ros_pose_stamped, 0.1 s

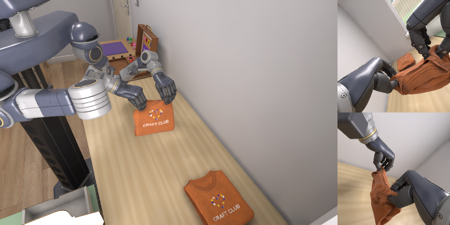R 373 134 245, 38 9 -92, 90 22 39, 7, tips 14 28 125, 21 49 125, 2 51 127, -13 48 122, -28 49 109. L 458 217 230, 33 -29 -90, -69 58 -44, 6, tips 16 -39 123, 21 -61 125, 4 -58 127, -13 -54 122, -28 -55 109. Base. Camera 687 -476 828, -21 70 -68, 95 32 4
right_pose: {position: {x: 0.3730, y: 0.1344, z: 0.2448}, orientation: {x: 0.607, y: 0.770, z: 0.155, w: 0.124}}
right_gripper: {position: 0.0068}
right_thumb: {thumb_x: 0.0140, thumb_y: 0.0282, thumb_z: 0.1246}
right_index: {index_x: 0.0207, index_y: 0.0493, index_z: 0.1253}
right_middle: {middle_x: 0.0021, middle_y: 0.0507, middle_z: 0.1273}
right_ring: {ring_x: -0.0130, ring_y: 0.0477, ring_z: 0.1222}
right_little: {little_x: -0.0275, little_y: 0.0492, little_z: 0.1092}
left_pose: {position: {x: 0.4576, y: 0.2173, z: 0.2299}, orientation: {x: -0.410, y: 0.883, z: -0.207, w: 0.093}}
left_gripper: {position: 0.0058}
left_thumb: {thumb_x: 0.0159, thumb_y: -0.0387, thumb_z: 0.1229}
left_index: {index_x: 0.0212, index_y: -0.0610, index_z: 0.1247}
left_middle: {middle_x: 0.0044, middle_y: -0.0582, middle_z: 0.1267}
left_ring: {ring_x: -0.0127, ring_y: -0.0535, ring_z: 0.1219}
left_little: {little_x: -0.0279, little_y: -0.0550, little_z: 0.1094}
base: {forward: 0.0000, left: 0.0000, turn_left: 0.000}

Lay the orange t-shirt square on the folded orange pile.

right_pose: {position: {x: 0.3671, y: 0.1465, z: 0.2451}, orientation: {x: 0.593, y: 0.781, z: 0.156, w: 0.121}}
right_gripper: {position: 0.0000}
right_thumb: {thumb_x: 0.0173, thumb_y: 0.0527, thumb_z: 0.1167}
right_index: {index_x: 0.0195, index_y: 0.0362, index_z: 0.1198}
right_middle: {middle_x: 0.0044, middle_y: 0.0421, middle_z: 0.1223}
right_ring: {ring_x: -0.0128, ring_y: 0.0469, ring_z: 0.1218}
right_little: {little_x: -0.0277, little_y: 0.0494, little_z: 0.1092}
left_pose: {position: {x: 0.4489, y: 0.2319, z: 0.2290}, orientation: {x: -0.426, y: 0.877, z: -0.202, w: 0.097}}
left_gripper: {position: 0.0002}
left_thumb: {thumb_x: 0.0167, thumb_y: -0.0531, thumb_z: 0.1176}
left_index: {index_x: 0.0206, index_y: -0.0523, index_z: 0.1217}
left_middle: {middle_x: 0.0047, middle_y: -0.0487, middle_z: 0.1222}
left_ring: {ring_x: -0.0127, ring_y: -0.0541, ring_z: 0.1218}
left_little: {little_x: -0.0277, little_y: -0.0558, little_z: 0.1095}
base: {forward: 0.0015, left: 0.0000, turn_left: -0.031}
